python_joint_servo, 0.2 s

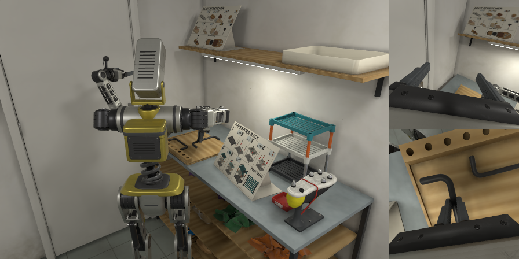R joints 72 27 -84 50 92 -77 -104, 567 -207 89, -5 21 -98, 83 56 7, 14. L joints 63 -2 20 124 31 -109 -18, 491 221 575, 90 -43 -7, -43 -90 -7, 110. Torso joints 481. Base. Camera -1224 -275 914, 92 5 -38, 4 -100 -3
right.servo_j([1.262, 0.479, -1.461, 0.876, 1.599, -1.344, -1.820])
right.gripper.move(0.014)
left.servo_j([1.103, -0.041, 0.355, 2.167, 0.543, -1.902, -0.306])
left.gripper.move(0.110)
torso.move(0.481)
base.move(0.000, 0.000, 0.000)

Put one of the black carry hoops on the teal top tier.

right.servo_j([1.328, 0.556, -1.437, 0.936, 1.559, -1.351, -1.755])
right.gripper.move(0.000)
